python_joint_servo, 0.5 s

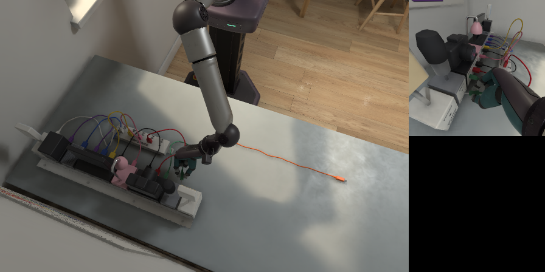R joints -6 78 34 62 86 -71 -9, 722 119 838, 53 0 -85, 1 -100 0, 0, tips 14 37 124, 20 57 126, 7 45 62, -10 43 56, -22 42 51. Torso joints 733. Base. Camera 969 316 1797, -39 -17 -90, -37 93 -1
arm.servo_j([-0.105, 1.358, 0.595, 1.078, 1.498, -1.241, -0.165])
arm.gripper.move(0.000)
arm.move_thumb(0.014, 0.037, 0.124)
arm.move_index(0.020, 0.057, 0.126)
arm.move_middle(0.007, 0.045, 0.062)
arm.move_ring(-0.010, 0.043, 0.056)
arm.move_little(-0.022, 0.042, 0.051)
torso.move(0.733)
base.move(0.000, 0.000, 0.000)

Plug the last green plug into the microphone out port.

arm.servo_j([-0.109, 1.372, 0.592, 1.061, 1.493, -1.236, -0.167])
arm.move_thumb(0.017, 0.051, 0.120)
arm.move_index(0.019, 0.042, 0.121)
arm.move_middle(0.007, 0.044, 0.063)
arm.move_little(-0.021, 0.041, 0.052)
